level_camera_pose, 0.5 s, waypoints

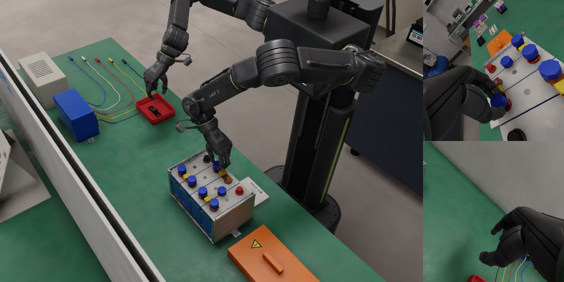R -186 839 1071, 0 100 0, -79 0 -61, 22, tips 12 15 105, 13 63 105, 5 36 62, -8 34 55, -18 33 50. L 17 901 808, 0 100 0, -69 0 72, 21, tips 12 -23 104, 20 -56 105, 6 -56 105, -8 -34 53, -18 -33 48. Base. Camera 1055, 0 71 71, 100 0 0
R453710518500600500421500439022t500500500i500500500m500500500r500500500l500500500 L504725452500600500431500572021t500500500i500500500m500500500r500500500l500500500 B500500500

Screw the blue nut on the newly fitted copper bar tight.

R454710518500600500421500439022l501500499 L504725452500600500525500597006t501486496i500507498m500506498r500500496l501500496
